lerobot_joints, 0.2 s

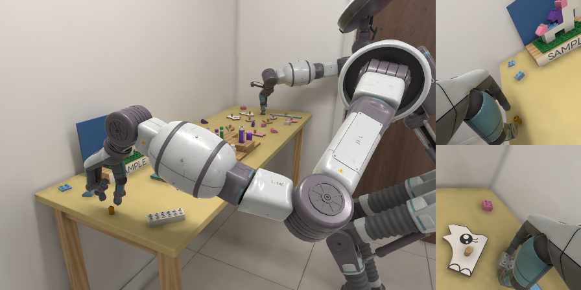R joints 116 71 -89 103 -131 89 -80, 742 -544 26, 0 0 -100, 42 -91 0, 22, tips 21 28 153, 22 88 155, 9 54 93. L joints 47 62 14 88 60 -75 -1, 699 727 58, 0 0 -100, -99 -13 0, 17, tips 22 -32 153, 23 -84 155, 9 -54 93. Torso joints 279. Base. Camera 92 1189 461, 46 -82 -34, -87 -49 -1
{"right_j1.pos": 116.5, "right_j2.pos": 71.1, "right_j3.pos": -88.8, "right_j4.pos": 103.2, "right_j5.pos": -131.5, "right_j6.pos": 89.0, "right_j7.pos": -79.8, "right_grip.pos": 19, "right_thumb_x.pos": 21.2, "right_thumb_y.pos": 28.3, "right_thumb_z.pos": 153.3, "right_index_x.pos": 22.1, "right_index_y.pos": 88.2, "right_index_z.pos": 155.0, "right_middle_x.pos": 8.7, "right_middle_y.pos": 54.3, "right_middle_z.pos": 92.9, "left_j1.pos": 47.1, "left_j2.pos": 62.1, "left_j3.pos": 13.8, "left_j4.pos": 88.1, "left_j5.pos": 60.2, "left_j6.pos": -74.9, "left_j7.pos": -1.2, "left_grip.pos": 14, "left_thumb_x.pos": 21.5, "left_thumb_y.pos": -31.8, "left_thumb_z.pos": 152.8, "left_index_x.pos": 23.0, "left_index_y.pos": -83.8, "left_index_z.pos": 154.6, "left_middle_x.pos": 8.6, "left_middle_y.pos": -54.3, "left_middle_z.pos": 93.2, "t1.pos": 279.3, "forward.pos": 0.0, "left.pos": 0.0, "turn_left.pos": 0.0}

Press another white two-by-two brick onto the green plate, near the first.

{"right_j1.pos": 116.5, "right_j2.pos": 71.1, "right_j3.pos": -88.7, "right_j4.pos": 103.3, "right_j5.pos": -131.5, "right_j6.pos": 89.0, "right_j7.pos": -79.8, "right_grip.pos": 19, "right_thumb_x.pos": 21.4, "right_thumb_y.pos": 29.5, "right_thumb_z.pos": 152.9, "right_index_x.pos": 22.4, "right_index_y.pos": 87.0, "right_index_z.pos": 154.6, "right_middle_x.pos": 8.7, "right_middle_y.pos": 55.1, "right_middle_z.pos": 92.8, "left_j1.pos": 47.1, "left_j2.pos": 62.1, "left_j3.pos": 13.8, "left_j4.pos": 88.1, "left_j5.pos": 60.2, "left_j6.pos": -74.9, "left_j7.pos": -1.2, "left_grip.pos": 14, "left_thumb_x.pos": 21.5, "left_thumb_y.pos": -31.1, "left_thumb_z.pos": 153.4, "left_index_x.pos": 23.1, "left_index_y.pos": -84.3, "left_index_z.pos": 155.0, "left_middle_x.pos": 8.6, "left_middle_y.pos": -54.2, "left_middle_z.pos": 93.6, "t1.pos": 279.3, "forward.pos": 0.2, "left.pos": -0.1, "turn_left.pos": 0.0}
